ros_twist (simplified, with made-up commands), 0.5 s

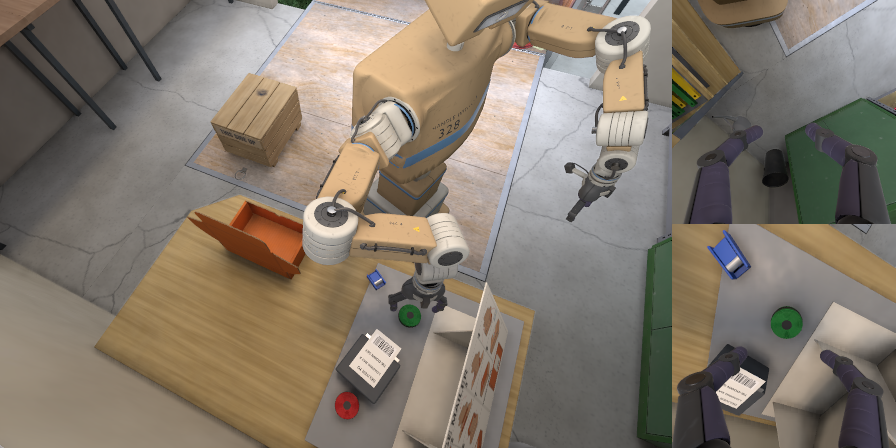R 325 -450 987, 10 -12 -99, 75 66 -1, 86, tips 0 -51 146, 0 51 147. L 489 83 980, 20 8 -98, 12 99 10, 49, tips 0 33 146, 0 -33 147. Base. Camera 333 -691 1833, -33 29 -90, 72 70 -4

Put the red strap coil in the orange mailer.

right_twist: {linear: {x: 0.044, y: -0.259, z: -0.007}, angular: {x: -0.11, y: -0.08, z: -0.56}}
right_gripper: {position: 0.086}
right_thumb: {thumb_x: 0.000, thumb_y: 0.000, thumb_z: 0.000}
right_index: {index_x: 0.000, index_y: 0.000, index_z: 0.000}
left_twist: {linear: {x: 0.000, y: 0.000, z: 0.000}, angular: {x: 0.00, y: 0.00, z: 0.00}}
left_gripper: {position: 0.050}
left_thumb: {thumb_x: 0.000, thumb_y: 0.000, thumb_z: 0.000}
left_index: {index_x: 0.000, index_y: 0.000, index_z: 0.000}
cmd_vel: {linear: {x: 0.000, y: 0.000}, angular: {z: 0.000}}
